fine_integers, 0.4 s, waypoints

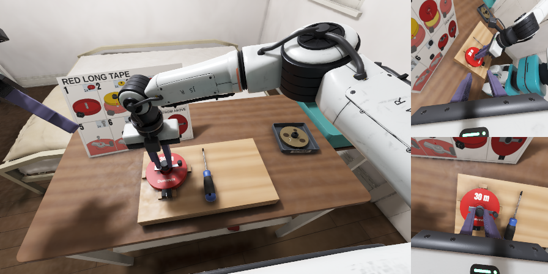R 440 81 884, 0 0 -100, 2 -100 0, 24. L 469 273 1050, -23 -66 -72, -63 -46 63, 46. Base. Head -8 50. Camera 146 -11 1345, 64 -9 -77, -14 -99 0
43964,8063,88449,31381,288,-44,2395,46870,27267,105000,21870,-9086,593,4594,0,0,0,-1400,8724

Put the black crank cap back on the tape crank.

43926,7997,88257,31383,278,-30,27,46863,27272,104998,21868,-9084,593,4594,0,-2,-4,-1398,8724
